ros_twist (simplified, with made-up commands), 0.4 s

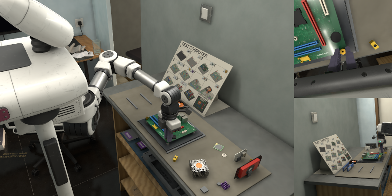R 590 -80 58, 0 0 -100, -5 -100 0, 14. Base. Camera 84 -765 827, 42 72 -55, 86 -50 0

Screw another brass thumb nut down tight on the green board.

twist: {linear: {x: 0.000, y: -0.001, z: 0.000}, angular: {x: 0.01, y: 0.01, z: -2.24}}
gripper: {position: 0.000}
cmd_vel: {linear: {x: 0.000, y: 0.000}, angular: {z: 0.000}}
